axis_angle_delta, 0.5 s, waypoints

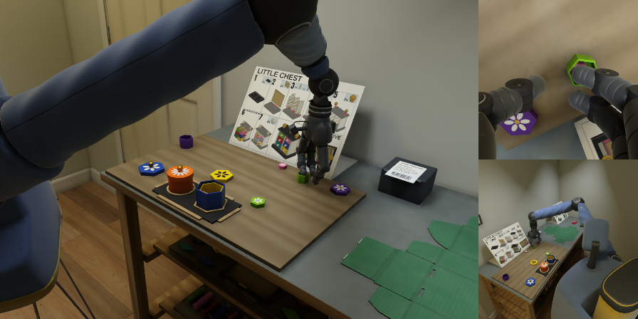R 852 -53 51, -1 1 -100, 12 99 1, 26, tips 0 -25 176, 15 24 178, -15 23 178. Base. Camera 300 -876 545, 33 84 -42, 93 -36 2

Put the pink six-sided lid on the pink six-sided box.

position: 0.0 0.2 0.1; rotation: -0.48 -0.88 -0.03 0.1; gripper: 2.6; thumb: 0.0 0.0 0.0; index: 0.0 0.0 0.0; middle: 0.0 0.0 0.0
base: 0.0 0.0 0.0
